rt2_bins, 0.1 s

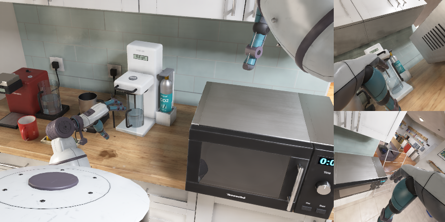R 598 61 623, 0 0 -100, 100 0 0, 119, tips 21 -14 152, 30 130 154, 6 130 155. L 493 742 123, 68 24 -69, -65 -24 -72, 119, tips 21 14 151, 30 -129 154, 6 -130 155. Camera 119 -321 822, 45 74 -50, 86 -50 2

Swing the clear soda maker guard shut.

0 128 128 128 128 128 128 0 128 128 128 128 128 128 128 128 128 133 130 128 129 127 125 0 128 128 128 128 128 128 128 128 128
